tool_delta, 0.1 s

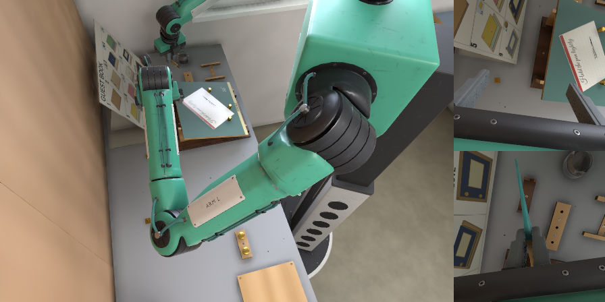R -191 873 969, -11 98 17, 79 -2 62, 9. L -177 762 644, -11 91 41, 97 -1 26, 110. Base. Camera 1019, 3 85 53, 100 -4 0

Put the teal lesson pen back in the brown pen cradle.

R513493512496496527491 L500500500 B500500500
